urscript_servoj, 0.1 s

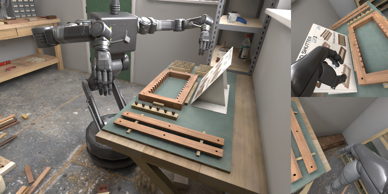R joints 97 54 -81 92 -121 82 -118, 591 -333 986, 0 0 -100, 91 -41 0, 96, tips 15 -12 123, 21 106 124, 4 106 125, -13 107 122, -28 104 102. L joints 69 86 -50 98 113 -68 -33, 442 416 998, 5 -7 -100, -73 68 -8, 28, tips 15 -25 125, 24 -69 125, 6 -68 125, -10 -40 66, -21 -40 59. Torso joints 241. Base. Camera 1270 -648 1333, -70 53 -47, 58 81 5
servoj([1.6942, 0.9407, -1.4217, 1.6136, -2.1089, 1.4392, -2.0597]) # right
rq_move(0) # right
set_thumb([0.015, -0.012, 0.123]) # right
set_index([0.021, 0.106, 0.124]) # right
set_middle([0.004, 0.106, 0.125]) # right
set_ring([-0.013, 0.107, 0.122]) # right
set_little([-0.028, 0.104, 0.102]) # right
servoj([1.1999, 1.5064, -0.8775, 1.7144, 1.9748, -1.1946, -0.5762]) # left
rq_move(180) # left
set_thumb([0.015, -0.025, 0.125]) # left
set_index([0.024, -0.069, 0.125]) # left
set_middle([0.006, -0.068, 0.125]) # left
set_ring([-0.010, -0.040, 0.066]) # left
set_little([-0.021, -0.040, 0.059]) # left
set_torso([0.241])
set_base([0.000, 0.000, 0.0000])

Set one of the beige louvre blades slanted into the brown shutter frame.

servoj([1.6930, 0.9400, -1.4226, 1.6116, -2.1121, 1.4375, -2.0572]) # right
servoj([1.1208, 1.5224, -0.9089, 1.5412, 2.1272, -1.2268, -0.9295]) # left
set_index([0.024, -0.068, 0.125]) # left
set_little([-0.021, -0.039, 0.060]) # left
